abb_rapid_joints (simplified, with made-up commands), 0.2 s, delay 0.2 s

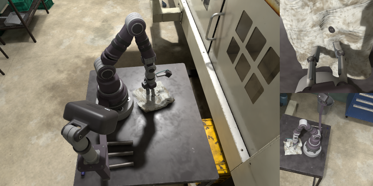R joints -18 36 -9 139 -5 6 -18, 166 32 19, 0 0 -100, 50 -87 0, 30. Camera 128 -486 732, -1 60 -80, 100 -6 -6
MoveAbsJ [-18.3,35.5,-9.1,139.0,-5.3,5.8,-18.5], v10, fine, tool0;
g_MoveTo 29.9;

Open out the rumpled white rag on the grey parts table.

MoveAbsJ [-18.3,36.2,-9.0,138.9,-5.3,5.3,-18.4], v20, fine, tool0;
g_MoveTo 19.9;
